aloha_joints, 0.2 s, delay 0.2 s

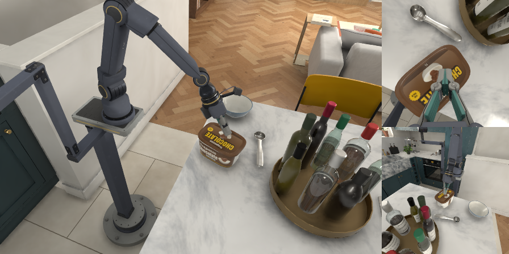R joints 20 17 27 120 152 -18 -12, 559 18 132, 48 1 -88, 56 -77 30, 0. Camera 657 -636 746, -25 69 -68, 94 35 2
[0.355, 0.293, 0.463, 2.094, 2.649, -0.320, -0.204, 0.00]

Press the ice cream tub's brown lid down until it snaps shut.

[0.478, 0.367, 0.621, 2.007, 2.661, -0.505, -0.254, 0.00]
